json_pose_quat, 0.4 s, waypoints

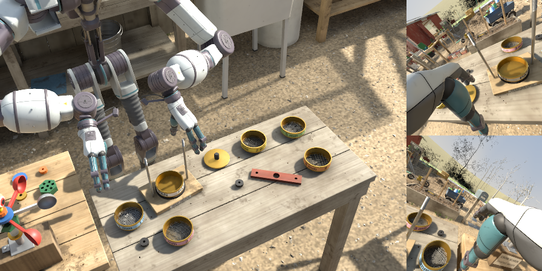R 590 -267 985, 44 -17 -88, 82 -31 47, 117, tips 21 -11 152, 33 125 155, 9 128 155. L 522 90 888, 0 0 -100, -97 -24 0, 119, tips 21 12 152, 33 -126 155, 9 -128 155. Base. Camera 1568 -449 2088, -61 36 -71, 55 83 -5
{"right": {"position": [0.590, -0.267, 0.985], "rotation": [0.203, 0.798, 0.551, 0.136], "gripper": 0.117, "thumb": [0.021, -0.011, 0.152], "index": [0.033, 0.125, 0.155], "middle": [0.009, 0.128, 0.155]}, "left": {"position": [0.522, 0.090, 0.888], "rotation": [0.003, -0.788, 0.616, 0.000], "gripper": 0.119, "thumb": [0.021, 0.012, 0.152], "index": [0.033, -0.126, 0.155], "middle": [0.009, -0.128, 0.155]}, "base": [0.000, 0.000, 0.000]}

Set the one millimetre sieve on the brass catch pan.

{"right": {"position": [0.623, -0.246, 0.916], "rotation": [0.080, 0.807, 0.583, 0.054], "gripper": 0.119, "thumb": [0.021, -0.012, 0.152], "index": [0.033, 0.127, 0.154], "middle": [0.009, 0.128, 0.154]}, "left": {"position": [0.556, 0.190, 0.882], "rotation": [0.002, -0.816, 0.578, 0.000], "gripper": 0.118, "thumb": [0.022, 0.011, 0.153], "index": [0.033, -0.128, 0.155]}}
